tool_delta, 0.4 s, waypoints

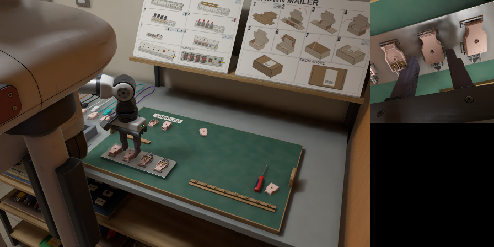R -183 643 861, 0 100 -1, -88 1 47, 40. Base. Camera 1505, 0 54 84, 100 0 0

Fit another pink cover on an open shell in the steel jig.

R445469491500500561500 B500500500
